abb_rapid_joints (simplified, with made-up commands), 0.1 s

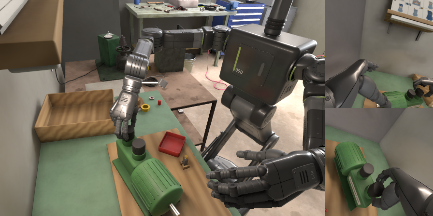R joints 89 31 -87 81 75 -57 21, 601 -88 182, 0 0 -100, 85 53 0, 48, tips 15 15 124, 24 78 126, 6 78 125, -10 41 62, -22 39 56. L joints 48 29 8 95 65 -84 33, 565 267 350, 20 -79 -58, -97 -11 -20, 96, tips 15 12 123, 21 -106 124, 4 -106 125, -13 -107 122, -28 -104 102. Torso joints 318. Base. Camera 832 371 670, -51 -62 -60, -80 60 6
T_ROB_R: MoveAbsJ [89.4,30.9,-86.8,80.7,75.3,-56.9,21.1], v10, fine, tool0;
T_ROB_R: g_MoveTo 47.7;
T_ROB_R: Set_thumb [15.0,15.1,124.5];
T_ROB_R: Set_index [23.7,77.6,125.6];
T_ROB_R: Set_middle [6.4,77.9,125.4];
T_ROB_R: Set_ring [-9.6,40.8,62.2];
T_ROB_R: Set_little [-21.8,38.9,56.3];
T_ROB_L: MoveAbsJ [47.6,29.1,8.1,95.4,65.2,-83.9,33.0], v10, fine, tool0;
T_ROB_L: g_MoveTo 96.0;
T_ROB_L: Set_thumb [15.0,12.0,123.1];
T_ROB_L: Set_index [21.1,-105.6,124.2];
T_ROB_L: Set_middle [4.0,-106.2,125.3];
T_ROB_L: Set_ring [-12.6,-106.9,121.5];
T_ROB_L: Set_little [-28.2,-104.4,102.2];
Set_torso [318.1];
Set_base [0.0,0.0,0.0];

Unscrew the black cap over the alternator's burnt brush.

T_ROB_R: MoveAbsJ [91.2,27.8,-89.8,84.6,60.2,-67.3,55.5], v200, fine, tool0;
T_ROB_R: g_MoveTo 47.9;
T_ROB_R: Set_thumb [15.2,14.9,124.5];
T_ROB_R: Set_index [23.6,77.3,125.6];
T_ROB_R: Set_middle [6.4,77.9,125.2];
T_ROB_R: Set_ring [-9.6,41.1,63.8];
T_ROB_R: Set_little [-20.7,38.9,58.0];
Set_base [-0.1,0.0,0.0];
